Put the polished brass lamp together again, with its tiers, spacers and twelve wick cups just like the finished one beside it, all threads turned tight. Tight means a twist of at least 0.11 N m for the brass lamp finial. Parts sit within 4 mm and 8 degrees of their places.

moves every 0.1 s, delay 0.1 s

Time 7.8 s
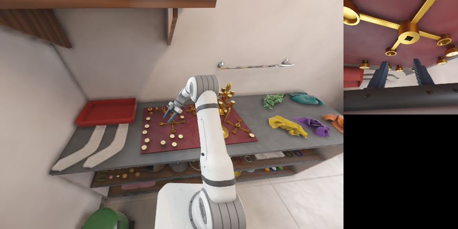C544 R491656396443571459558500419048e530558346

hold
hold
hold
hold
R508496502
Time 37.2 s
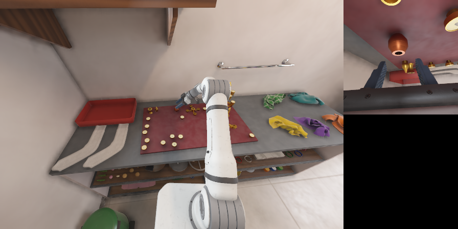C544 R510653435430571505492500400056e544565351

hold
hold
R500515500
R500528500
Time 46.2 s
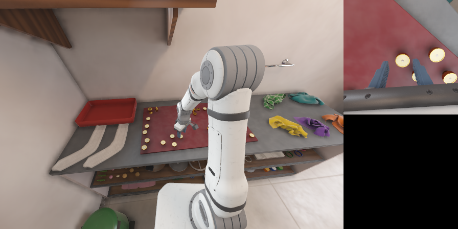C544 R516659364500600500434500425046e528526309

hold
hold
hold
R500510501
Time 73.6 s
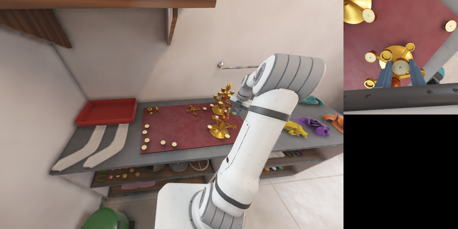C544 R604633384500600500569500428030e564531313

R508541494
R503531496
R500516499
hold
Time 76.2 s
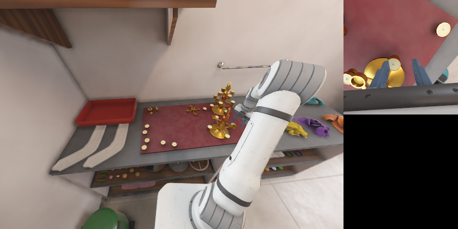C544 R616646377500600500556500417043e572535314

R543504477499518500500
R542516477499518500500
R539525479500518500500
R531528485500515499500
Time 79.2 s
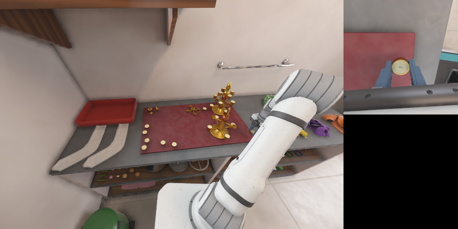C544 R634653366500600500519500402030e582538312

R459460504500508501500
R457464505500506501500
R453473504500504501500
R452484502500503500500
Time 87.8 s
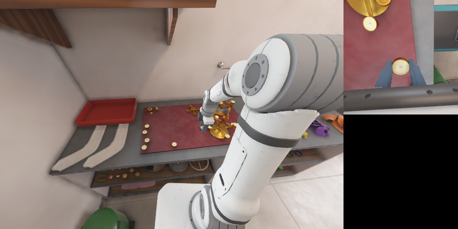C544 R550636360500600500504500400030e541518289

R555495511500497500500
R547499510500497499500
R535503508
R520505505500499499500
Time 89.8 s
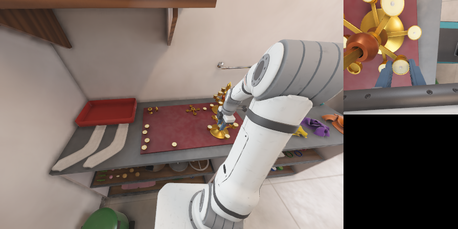C544 R576639365500600500509500400030e551521298

hold
R500498500
R500491500
R498482500
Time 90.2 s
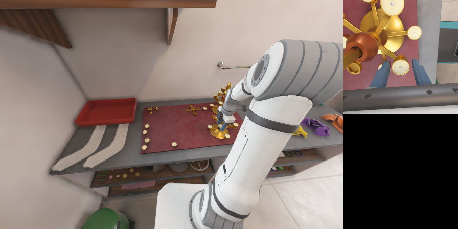C544 R576639365500600500509500400043e551521298

R489479497500500499500
R478481494500500497503
R463489491500500496500
R452496489500501496500
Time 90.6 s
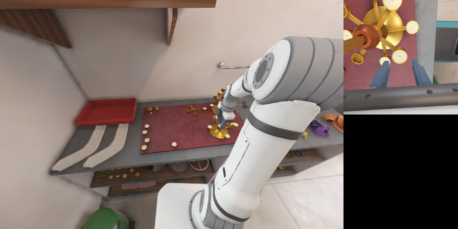C544 R572632364502600500509500400043e547519292

R446505487500501496500
R446512487500500496500
R447518487500499496500
R448522488501498496500
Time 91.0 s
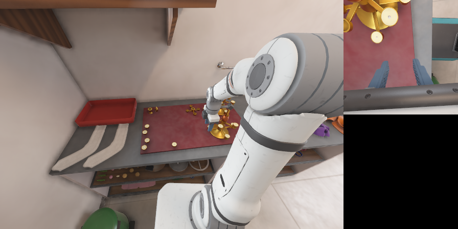C544 R552633359508600500508500400046e540517287

R449524488501498496500
R450525488500498497500
R450526488500498497500
R450526489500499497500
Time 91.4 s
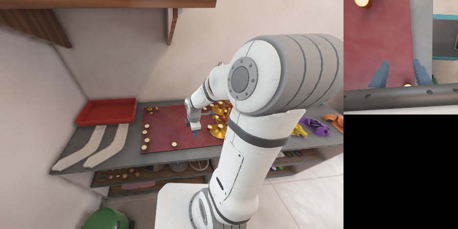C544 R532642355514599501510500401046e534518289

R450526489501499497500
R453526491501499497500
R463525492500499498500
R475521495500499499500
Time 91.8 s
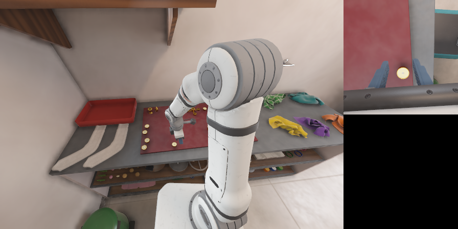C544 R510654350520598503512500401046e521522299

R489512498
R496504499500500500500
R500500500
hold
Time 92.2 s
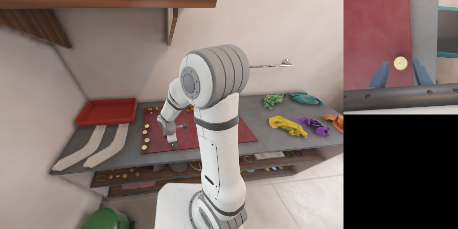C544 R505658349521598503513500401046e518524301

hold
hold
R499509500
R499518501
R499520501
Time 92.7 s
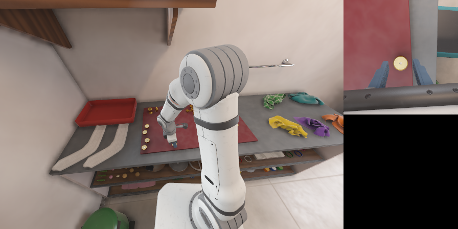C544 R505659349521598503513500401046e517524302

R499514501
R500507499
hold
hold
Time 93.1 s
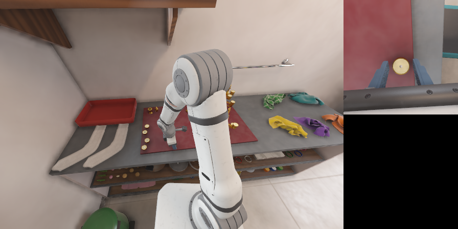C544 R505665349521598503513500401046e515527307

R500500500500500500460
R500500500500500500460
R500500500500500500460
R500499500500500500463
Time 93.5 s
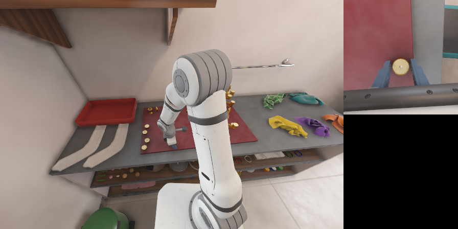C544 R505666349521598503513500401033e515527307

hold
hold
R500498500
R502489501
R505478504
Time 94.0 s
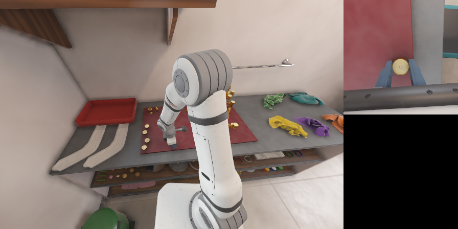C544 R505665349521598503513500401030e515527306

R515468512
R526464519
R536464524
R542467525500499500500
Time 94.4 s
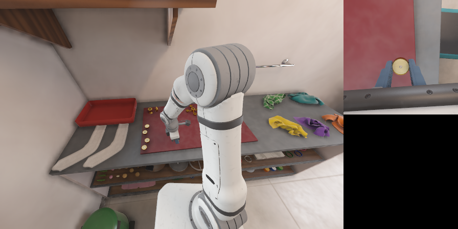C544 R511654354520598503513500401030e522523300

R546471524
R549475523
R550478522
R551481523
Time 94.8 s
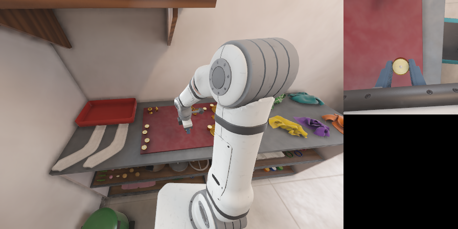C544 R531641364520598503514500401030e533520296

R551484525
R551487527500499499500
R550490529500498499500
R549491531
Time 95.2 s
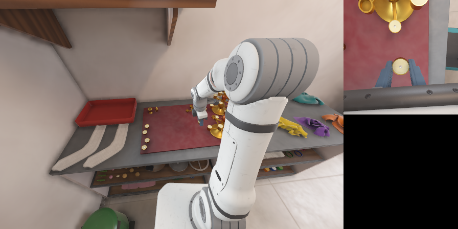C544 R549635373520598502514500401030e538520298

R548494532501498499500
R544497532
R534502526500498499500
R523506518
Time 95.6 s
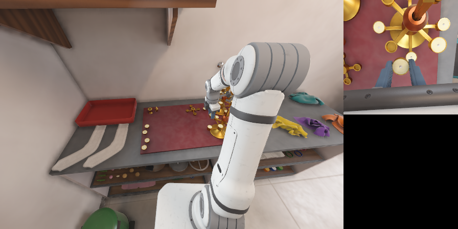C544 R568633385520598504517500401030e544524306

R511505508
R504502502
hold
hold
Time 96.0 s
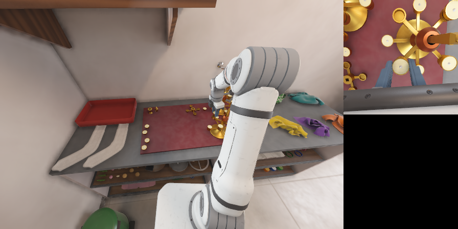C544 R574634389521598503518500402030e547526311

hold
R499505500
R498509500
R498511500
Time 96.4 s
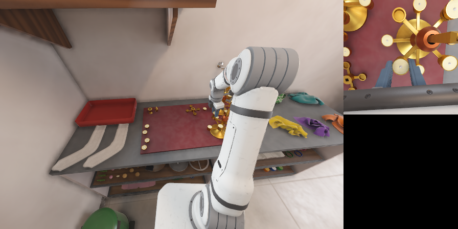C544 R574636389521598503518500402030e547527312

R499509500
R500506500
R500504500
hold
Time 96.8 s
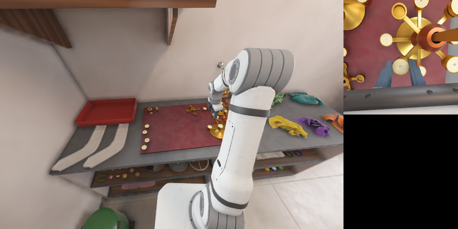C544 R574639390521598503518500402030e547528313

hold
hold
hold
R500500500500500500513
hold
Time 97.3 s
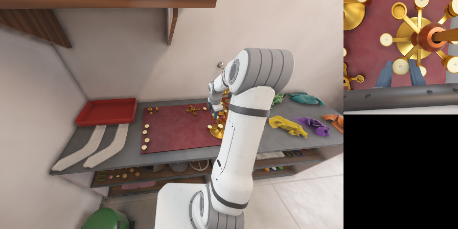C544 R574639390521598503518500402030e547528313

hold
hold
R500495500
R500486500
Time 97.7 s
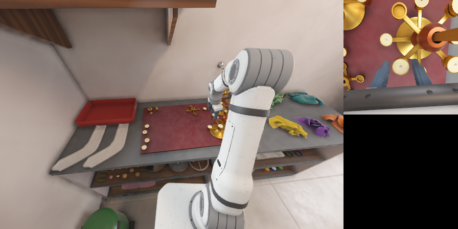C544 R574639390521598503518500402043e547528313

R500480506
R499479516500500501500
R498485532500501501503
R497495545
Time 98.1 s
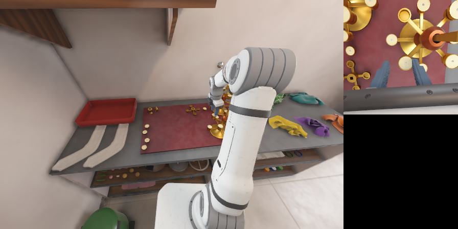C544 R573632394520598504518500402043e547527312

R496508551500501500500
R496520552500502500500
R496529550
R498535547501502500500
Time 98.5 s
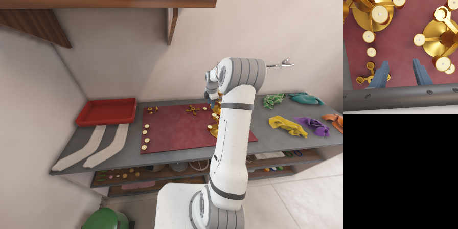C544 R572637416520598502515499401046e548541331

R500538544
R502539541501501499500
R502537533500501499500
R502532523
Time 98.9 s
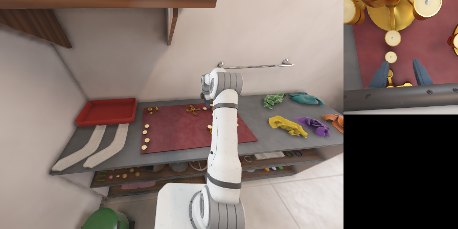C544 R572651431520598502513499401046e548554343

R502521512501501500500
R501509505
R501502501
hold
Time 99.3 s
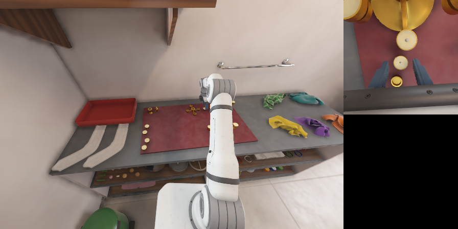C544 R573658435521598502512500401046e549564350

hold
R500509500
R499518500
R499520500
R500513500
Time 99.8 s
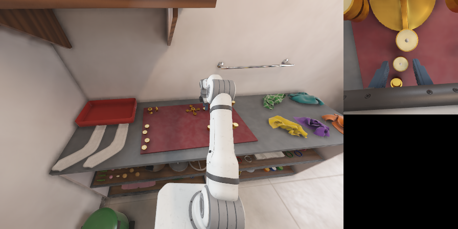C544 R573662436521598502512500401046e549565350

R500506500
hold
hold
R500499499500500500460
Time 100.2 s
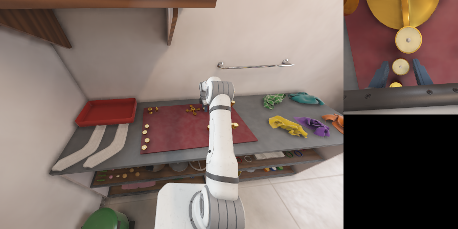C544 R573665436521598502512500401046e549567351

R500499499500500500460
R500500500500500500460
R500500500500500500460
R500500500500500500467
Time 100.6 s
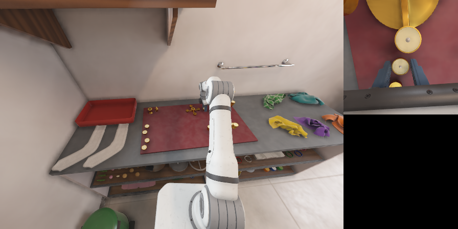C544 R573665436521598502512500401031e549567351

hold
R500498499
R498490495500498500500
R496480488500495500500
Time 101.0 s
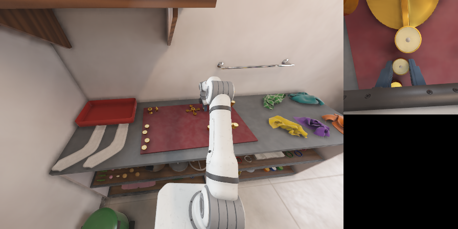C544 R573665435521598502512500401030e549567351

R494468478500490500500
R496461470500486500500
R506457467500484500500
R518457467500484500500
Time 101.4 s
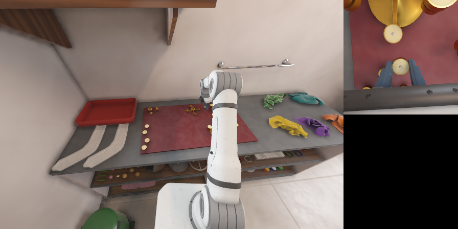C544 R571652426520598506527500404030e548554343

R529461468499486500500
R534465467499488500500
R536472464499490500500
R537479461500491500500
